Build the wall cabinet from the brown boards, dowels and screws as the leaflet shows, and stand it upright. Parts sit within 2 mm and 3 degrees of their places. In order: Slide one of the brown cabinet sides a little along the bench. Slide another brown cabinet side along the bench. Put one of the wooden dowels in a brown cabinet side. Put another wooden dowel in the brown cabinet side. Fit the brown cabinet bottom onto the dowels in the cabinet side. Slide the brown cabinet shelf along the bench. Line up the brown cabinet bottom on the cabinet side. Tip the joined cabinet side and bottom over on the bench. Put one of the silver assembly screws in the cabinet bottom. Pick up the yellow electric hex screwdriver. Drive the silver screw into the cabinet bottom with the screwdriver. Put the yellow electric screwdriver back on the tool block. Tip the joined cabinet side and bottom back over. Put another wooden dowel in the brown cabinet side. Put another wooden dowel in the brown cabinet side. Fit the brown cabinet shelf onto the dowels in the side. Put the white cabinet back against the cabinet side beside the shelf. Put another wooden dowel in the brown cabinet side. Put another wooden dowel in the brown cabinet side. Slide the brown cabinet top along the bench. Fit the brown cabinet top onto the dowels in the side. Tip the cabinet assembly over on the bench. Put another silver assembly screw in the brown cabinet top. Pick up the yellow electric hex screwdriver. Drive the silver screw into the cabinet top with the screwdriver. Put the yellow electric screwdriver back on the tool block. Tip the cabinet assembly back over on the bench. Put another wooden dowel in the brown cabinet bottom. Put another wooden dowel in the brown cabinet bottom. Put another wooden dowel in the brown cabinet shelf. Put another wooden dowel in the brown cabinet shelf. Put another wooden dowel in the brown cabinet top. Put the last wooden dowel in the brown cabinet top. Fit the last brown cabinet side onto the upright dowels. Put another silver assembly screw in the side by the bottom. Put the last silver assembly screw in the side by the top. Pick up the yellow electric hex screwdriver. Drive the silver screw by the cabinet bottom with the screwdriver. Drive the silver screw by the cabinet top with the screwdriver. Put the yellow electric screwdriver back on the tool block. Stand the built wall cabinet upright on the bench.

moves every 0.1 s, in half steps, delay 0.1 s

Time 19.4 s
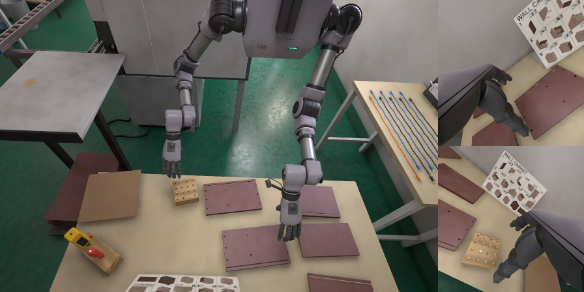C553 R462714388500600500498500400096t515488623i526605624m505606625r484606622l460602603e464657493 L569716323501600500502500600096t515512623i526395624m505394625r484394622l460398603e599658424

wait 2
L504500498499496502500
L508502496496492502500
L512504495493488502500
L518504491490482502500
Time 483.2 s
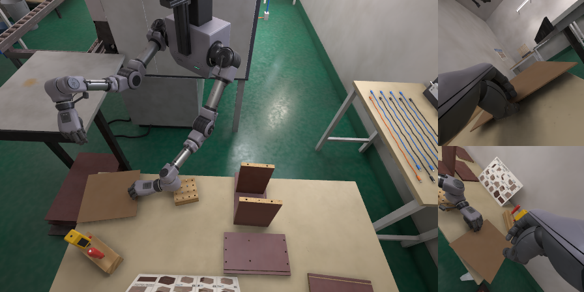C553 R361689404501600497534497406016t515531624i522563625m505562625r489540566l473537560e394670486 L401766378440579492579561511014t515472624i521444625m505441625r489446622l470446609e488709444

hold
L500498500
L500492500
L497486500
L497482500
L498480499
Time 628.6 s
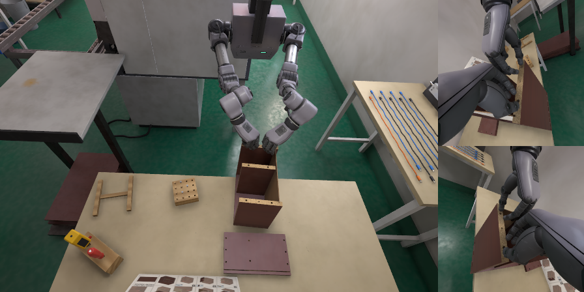C553 R542696406503600497581496442015t515532624i522563625m505563625r489540566l473537559e521679494 L565696403497600498591503542015t516468624i522437626m505438625r488437622l468436610e594670490

R499548510 L500546513502500501500
R500548513t499497501 L501548514t499502501
R500546513 Li500501500
Rt499496502
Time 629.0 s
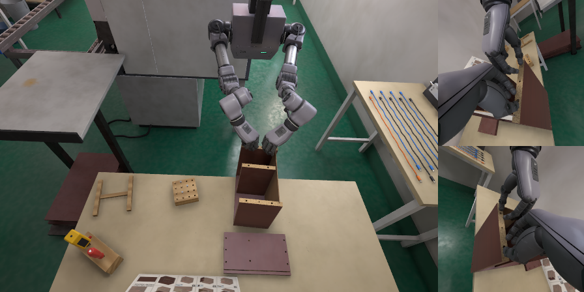C553 R541698406502600497581496442014t515534623i522563625m505563625r489540566l473537559e521681494 L566698403497600497591504542015t515467623i522437626m505438625r488437622l468436610e594672490

Rt499495502 Lt499503502i500501499
R501542514 L500542516
Rt499494502
Rt499493503 Lt499505502
Rt499492503 Lt500506502i500500501
R500546516 L500546516t500507502
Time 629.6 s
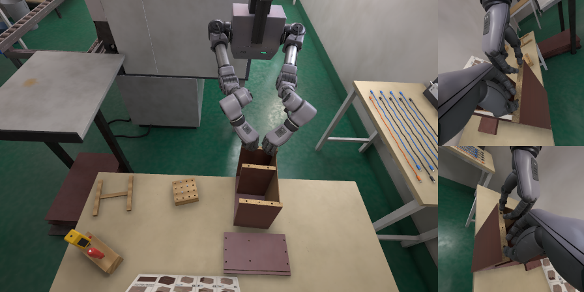C553 R542698406502600497581496442013t515534624i522563625m505563625r489540566l473537559e521681494 L566698403498600497591503542013t515466624i522438625m505438625r488437622l468436610e594672490

R497550516t499491502 L501548517
R496552517 L503552518t500508502
R495554519t499490502 L505554519
R497554519t498489503 Lt499509503
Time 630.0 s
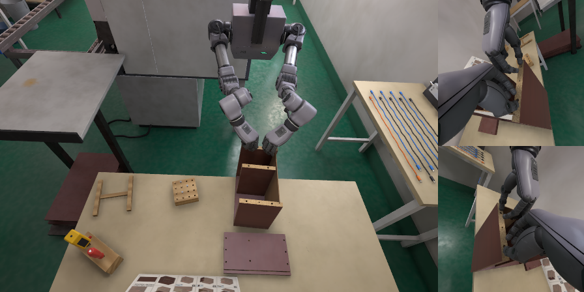C553 R541698406502600496581496442012t516536623i522563625m505563625r489540566l473537559e521681495 L566698403498600497591504542013t515466624i522438626m505438625r488437622l468436610e594673491

Rt498487503
Rt497486503 Lt499511503
Rt497485503 L502556520i500500499
Rt497485503 Lt499514502
R497554519t497484503
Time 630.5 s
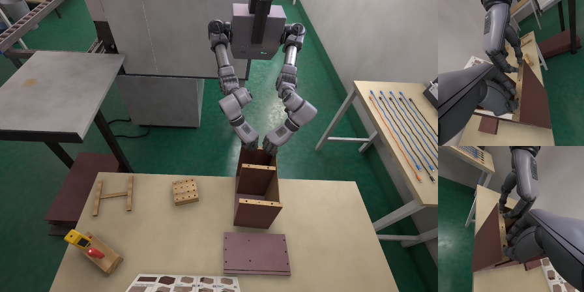C553 R541698406502600496581496442013t516535623i522563625m505563625r489540566l473537559e521681495 L566698403498600497591503542011t516464624i522438625m505438625r488437622l468436610e594673491

Rt497484503 Lt498516503
R497552519t497483503 L500552518i500500501
R499546517t497482503 L499546517t500502501i500501500m500501499
R498540514 L498538514t501491497i500506498m500504498
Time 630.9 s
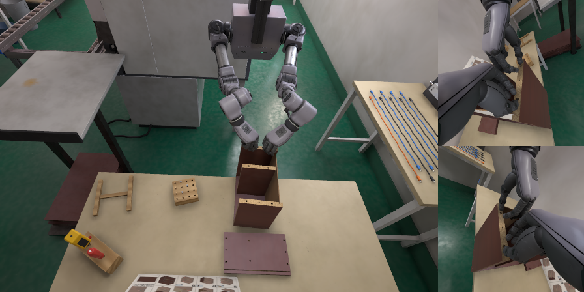C553 R541698406502600496581496442013t515534623i522563625m505563625r489540566l473537559e521681495 L566698403498600497591503542011t516465623i522438625m505438625r488437622l468436610e594673491

R501530511t497481503 L497528513t501485495i499508497m500505498
R501518508t498482503 L495516509t501488496i499506498m500503499
R499508504t499483503 L489504504
R497496503t500485502 L494488500t499513505i501491504m500495502
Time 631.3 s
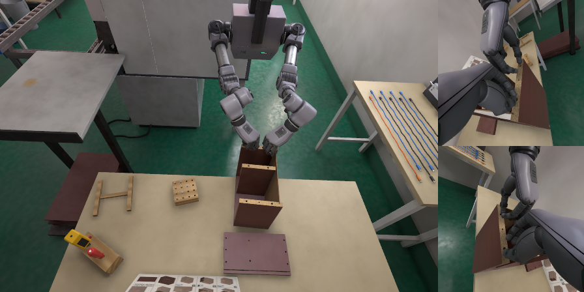C553 R542698406503600498581497442021t513527626i522563625m505563625r489540566l473537559e521679494 L566699404497600498591503542000t516455620i521445622m505442623r488437622l468436610e594671490

R497476500 L494466500t499513504i501492503
R500456497t501501500 L498450499
R501454496t502512499 L500454497i500499500
R500468500t502514498 L501468498
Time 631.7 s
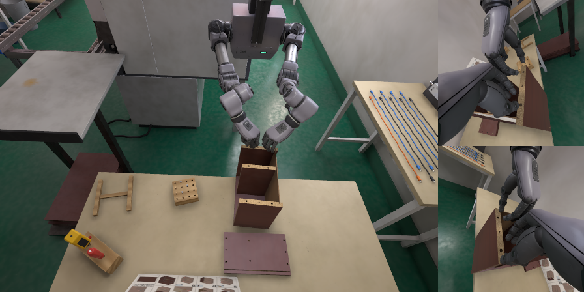C553 R542690406503600498581496442027t514521626i522563625m505563625r489540566l473537559e521675492 L565690404497600498591503542015t515468624i522437625m505438625r488437622l468436610e594666489

R500486503t501510498 L500486500
hold
hold
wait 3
L500504503
